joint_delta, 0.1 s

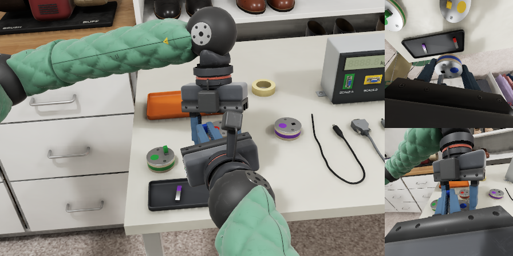R joints 100 -11 -101 88 -138 -10 -128, 518 593 153, -26 96 -14, 96 27 8, 7. L joints -39 82 56 114 -69 97 -84, 536 600 105, 3 -39 -92, 96 -24 14, 59. Torso joints 438. Camera 552 13 585, -8 80 -59, 100 6 -5

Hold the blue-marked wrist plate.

R500500500500500500500493 L500499500500500501499490
